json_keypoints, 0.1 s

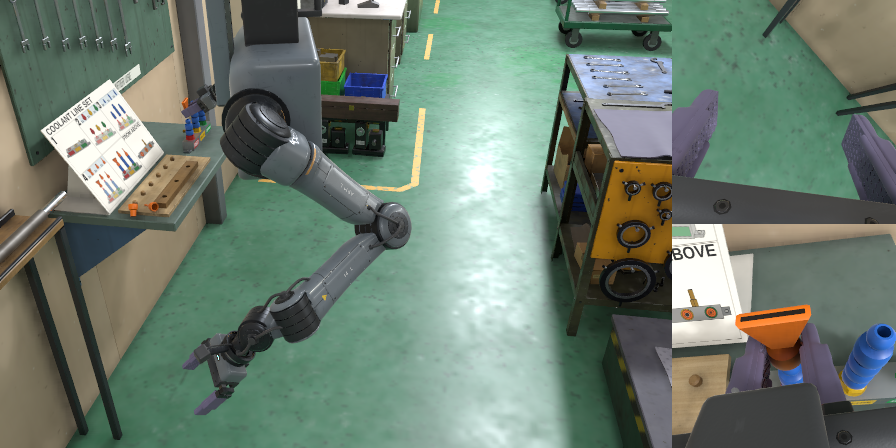R 305 -803 940, 84 -20 -50, -20 -98 6, 26. L 196 379 818, 66 -7 -74, 26 -91 32, 94. Base. Camera 1 1326 1791, -8 -84 -53, -99 10 -1
{"right": {"points": [203.8, -778.6, 1000.5, 309.4, -780.3, 939.1, 300.1, -825.4, 941.7]}, "left": {"points": [115.8, 386.8, 907.0, 210.5, 326.8, 835.7, 180.6, 430.8, 799.7]}, "base": [0.0, 0.0, 0.000]}

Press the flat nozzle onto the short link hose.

{"right": {"points": [203.2, -781.4, 988.5, 308.3, -795.2, 931.4, 303.8, -814.8, 931.3]}, "left": {"points": [116.0, 386.8, 907.0, 210.7, 326.8, 835.7, 180.9, 430.8, 799.7]}, "base": [0.1, 0.0, 0.000]}
